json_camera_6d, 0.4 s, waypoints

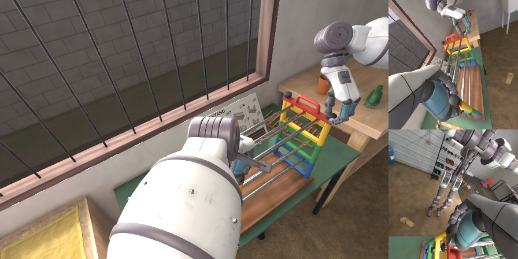R 488 -54 709, 12 67 73, 9 73 -68, 24, tips 21 35 153, 34 78 155, 9 80 154. L 129 127 582, 8 78 62, -47 58 -67, 24, tips 21 -33 153, 34 -78 154, 9 -76 154. Base. Camera 918, -13 -73 -67
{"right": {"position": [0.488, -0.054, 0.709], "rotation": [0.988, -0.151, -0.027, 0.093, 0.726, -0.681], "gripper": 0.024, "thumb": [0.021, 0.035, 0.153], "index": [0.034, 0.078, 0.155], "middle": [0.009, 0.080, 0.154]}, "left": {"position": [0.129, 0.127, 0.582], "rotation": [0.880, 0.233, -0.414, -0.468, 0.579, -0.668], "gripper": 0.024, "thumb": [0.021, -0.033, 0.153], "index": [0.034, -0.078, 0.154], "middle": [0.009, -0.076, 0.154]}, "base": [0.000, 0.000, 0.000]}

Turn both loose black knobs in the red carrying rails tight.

{"right": {"position": [0.488, -0.053, 0.710], "rotation": [0.835, 0.284, -0.472, -0.522, 0.681, -0.514], "gripper": 0.009, "thumb": [0.023, 0.046, 0.150], "index": [0.033, 0.071, 0.153], "middle": [0.008, 0.073, 0.152]}, "left": {"position": [0.131, 0.128, 0.582], "rotation": [0.422, 0.572, -0.704, -0.905, 0.307, -0.293], "gripper": 0.009, "thumb": [0.022, -0.043, 0.151], "index": [0.033, -0.072, 0.153], "middle": [0.009, -0.071, 0.152]}, "base": [0.000, 0.000, 0.000]}
